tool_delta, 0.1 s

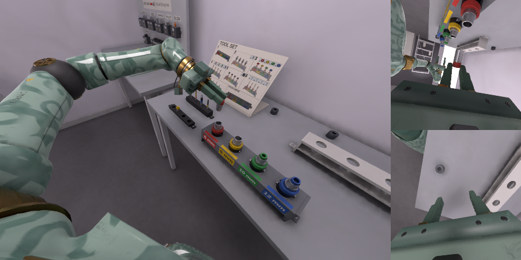R 454 256 -34, 1 100 0, 29 0 96, 62. L 78 218 349, 75 42 -51, 57 0 82, 18. Base. Head 23 46. Camera 1309, 0 72 70, 100 0 0

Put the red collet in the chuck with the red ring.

R500500500 L523502511487489495482 B500500500 E500500
